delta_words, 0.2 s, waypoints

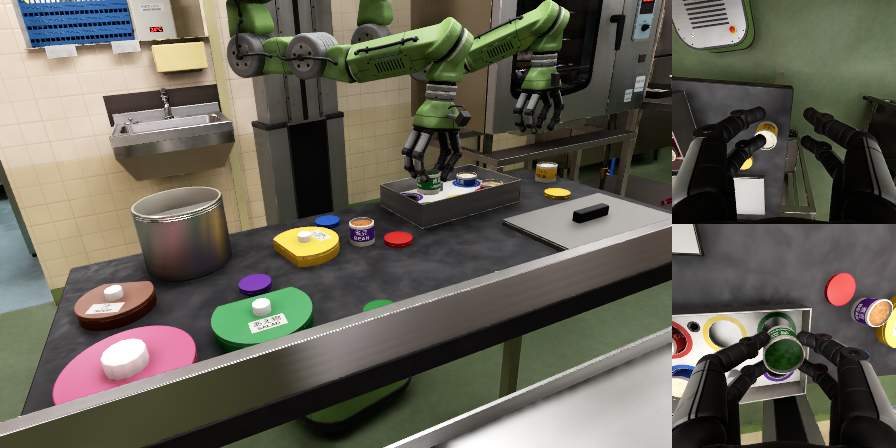R 176 275 885, -14 99 -6, -89 -16 -42, 29, tips 19 -23 146, 18 22 145, -18 23 146, -18 -24 146. L 514 252 1164, 0 100 0, 91 0 43, 41, tips 19 29 146, 18 -28 146, -18 -29 146, -18 29 146. Base. Camera 376, -3 39 92, 100 7 0

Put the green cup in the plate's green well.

R down 10 tipaway 0 close 14t500506498i500491497m500490497r500512497 L right 0 tipaway 0 open 1t500499500i500500500m500500500r500501500 B500500500
